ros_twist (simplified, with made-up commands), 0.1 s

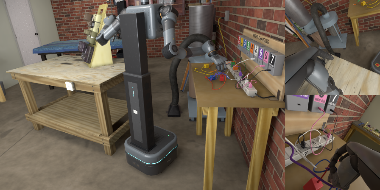R 215 -571 956, 16 -18 -97, -61 -79 5, 0, tips 17 39 109, 24 50 110, 6 45 63, -14 43 56. L 181 521 1141, -21 -4 -98, -92 34 18, 71, tips 17 13 122, 29 -104 124, 6 -44 75, -13 -40 67. Base. Camera -1244 -1138 1438, 66 64 -39, 67 -74 -8

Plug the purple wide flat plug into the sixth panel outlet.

right_twist: {linear: {x: 0.005, y: 0.000, z: 0.005}, angular: {x: -0.02, y: 0.00, z: 0.05}}
right_gripper: {position: 0.000}
right_thumb: {thumb_x: 0.000, thumb_y: 0.000, thumb_z: 0.000}
right_index: {index_x: 0.000, index_y: 0.000, index_z: 0.000}
right_middle: {middle_x: 0.000, middle_y: 0.000, middle_z: 0.000}
right_ring: {ring_x: 0.000, ring_y: 0.000, ring_z: 0.000}
left_twist: {linear: {x: 0.000, y: 0.000, z: 0.000}, angular: {x: 0.00, y: 0.00, z: 0.00}}
left_gripper: {position: 0.071}
left_thumb: {thumb_x: 0.000, thumb_y: 0.000, thumb_z: 0.000}
left_index: {index_x: 0.000, index_y: 0.000, index_z: 0.000}
left_middle: {middle_x: 0.000, middle_y: 0.000, middle_z: 0.000}
left_ring: {ring_x: 0.000, ring_y: 0.000, ring_z: 0.000}
cmd_vel: {linear: {x: 0.000, y: 0.000}, angular: {z: 0.00}}
